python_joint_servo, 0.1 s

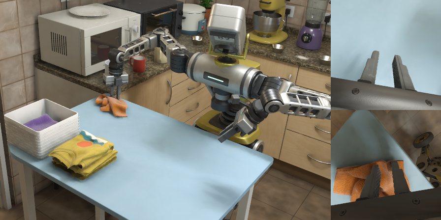R joints 86 129 -94 126 -92 81 113, 171 -502 17, 4 -1 -100, -90 44 -4, 21. L joints 129 79 -113 123 -58 63 -28, 384 206 183, 24 -60 -76, -93 -37 0, 26. Torso joints 397. Base. Camera 1507 774 906, -72 -52 -46, -61 79 6
right.servo_j([1.499, 2.249, -1.634, 2.199, -1.610, 1.412, 1.978])
right.gripper.move(0.021)
left.servo_j([2.245, 1.377, -1.965, 2.139, -1.014, 1.092, -0.484])
left.gripper.move(0.026)
torso.move(0.397)
base.move(0.000, 0.000, 0.000)

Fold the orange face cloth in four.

right.servo_j([1.498, 2.238, -1.642, 2.188, -1.615, 1.403, 1.979])
right.gripper.move(0.018)
left.servo_j([2.245, 1.374, -1.964, 2.138, -1.014, 1.092, -0.482])
